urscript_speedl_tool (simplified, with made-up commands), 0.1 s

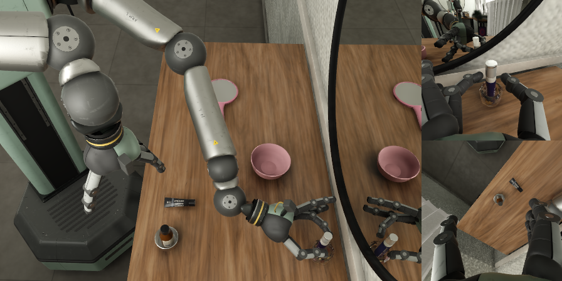R -166 607 346, 0 100 0, 73 0 69, 126, tips 0 -75 145, 23 74 147, 0 74 147, -23 74 147. L 260 809 305, 92 18 -36, -37 3 -93, 31, tips 0 26 145, 23 -100 131, 0 -23 147, -23 -97 134. Camera 1639, 0 81 59, 100 0 0

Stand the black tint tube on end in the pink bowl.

right: speedl(in_tool([0.000, 0.000, 0.000, 0.00, 0.00, 0.00]), a=5)
right: rq_move(0)
right: set_thumb([0.000, 0.000, 0.000])
right: set_index([0.000, 0.000, 0.000])
right: set_middle([0.000, 0.000, 0.000])
right: set_ring([0.000, 0.000, 0.000])
left: speedl(in_tool([0.000, 0.000, 0.000, 0.00, 0.00, 0.00]), a=5)
left: rq_move(190)
left: set_thumb([0.000, 0.000, 0.000])
left: set_index([0.000, 0.000, 0.000])
left: set_middle([0.000, 0.000, 0.000])
left: set_ring([0.000, 0.000, 0.000])
